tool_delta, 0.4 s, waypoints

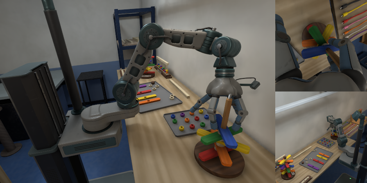R 278 344 437, -8 94 -33, -83 -24 -50, 153, tips 0 -126 136, 45 0 162, 0 46 162, -126 0 136. Base. Camera 498, -3 42 91, 100 8 0

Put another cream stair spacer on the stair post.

R489488484507493500498t500501500i499500497m500498497r499500499 B500500500
